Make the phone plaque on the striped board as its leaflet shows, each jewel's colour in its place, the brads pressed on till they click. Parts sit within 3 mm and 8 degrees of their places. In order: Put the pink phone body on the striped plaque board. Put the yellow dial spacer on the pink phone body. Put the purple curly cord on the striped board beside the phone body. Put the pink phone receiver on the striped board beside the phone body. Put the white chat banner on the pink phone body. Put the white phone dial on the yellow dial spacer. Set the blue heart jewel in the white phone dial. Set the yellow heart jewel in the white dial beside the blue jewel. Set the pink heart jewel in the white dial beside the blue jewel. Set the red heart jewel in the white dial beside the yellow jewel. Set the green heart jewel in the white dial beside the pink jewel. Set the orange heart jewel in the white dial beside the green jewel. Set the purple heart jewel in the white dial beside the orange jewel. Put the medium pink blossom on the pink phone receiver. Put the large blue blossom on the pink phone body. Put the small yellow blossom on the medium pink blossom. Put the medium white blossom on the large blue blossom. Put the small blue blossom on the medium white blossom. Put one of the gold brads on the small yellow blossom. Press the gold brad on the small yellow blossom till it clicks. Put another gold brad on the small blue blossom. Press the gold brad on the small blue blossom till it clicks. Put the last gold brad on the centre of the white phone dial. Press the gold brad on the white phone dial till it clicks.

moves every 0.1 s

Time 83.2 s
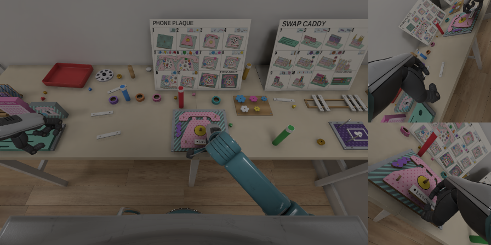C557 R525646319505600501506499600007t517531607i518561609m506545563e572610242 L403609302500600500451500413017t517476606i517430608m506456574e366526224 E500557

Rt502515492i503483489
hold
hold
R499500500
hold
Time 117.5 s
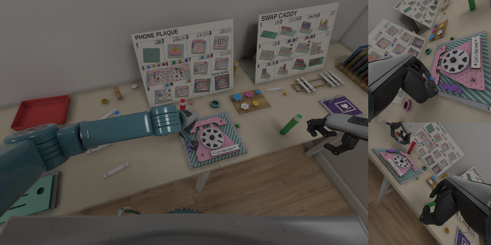C557 R598609304499600500449500586016t517525607i517568608m506544574e628566215 L504632325500600500453500412003t518467606i518442608m506455563e421584286 E500557

L543524492e539513498
L529524495501501499500e527510495
L516523497501501499500
L506515499
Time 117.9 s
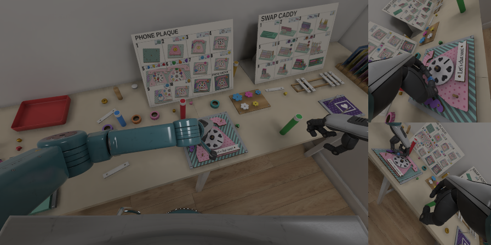C557 R598609304499600500449500586016t517525607i517568608m506544574e628566215 L518643323500600500450500413003t518467606i518442608m506455563e434589285 E500557

L502506499
L500501500
hold
hold
L500501501500501500500
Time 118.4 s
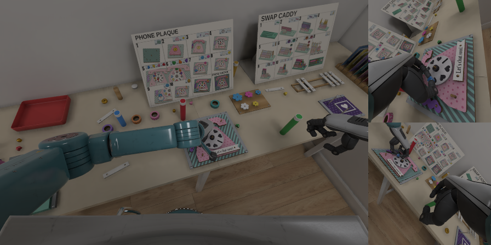C557 R598609304499600500449500586016t517525607i517568608m506544574e628566215 L518644323500600501450501413003t518467606i518442608m506455563e434589284 E500557

L501503502500502500500
L501505501500502500500
L501505500
L500505500
